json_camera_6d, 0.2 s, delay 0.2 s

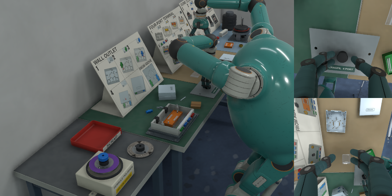R 302 -313 2121, 5 86 50, 89 19 -42, 36, tips 0 -27 145, 12 26 147, -12 26 146. L 318 -77 1956, 3 87 49, 42 -46 78, 40, tips 0 29 146, 12 -28 147, -12 -28 147. Base. Camera 955, -5 -87 -50
{"right": {"position": [0.302, -0.313, 2.121], "rotation": [0.455, -0.467, 0.759, 0.889, 0.188, -0.417], "gripper": 0.036, "thumb": [0.000, -0.027, 0.145], "index": [0.012, 0.026, 0.147], "middle": [-0.012, 0.026, 0.146]}, "left": {"position": [0.318, -0.077, 1.956], "rotation": [-0.907, -0.181, 0.381, 0.421, -0.461, 0.781], "gripper": 0.040, "thumb": [0.000, 0.029, 0.146], "index": [0.012, -0.028, 0.147], "middle": [-0.012, -0.028, 0.147]}, "base": [0.000, 0.000, 0.000]}

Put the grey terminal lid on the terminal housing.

{"right": {"position": [0.302, -0.313, 2.121], "rotation": [0.455, -0.467, 0.759, 0.889, 0.188, -0.417], "gripper": 0.036, "thumb": [0.000, -0.027, 0.145], "index": [0.012, 0.026, 0.147], "middle": [-0.012, 0.026, 0.146]}, "left": {"position": [0.319, -0.068, 1.961], "rotation": [-0.906, -0.182, 0.381, 0.421, -0.462, 0.780], "gripper": 0.039, "thumb": [0.000, 0.029, 0.146], "index": [0.012, -0.027, 0.147], "middle": [-0.012, -0.027, 0.147]}, "base": [0.000, 0.000, 0.000]}
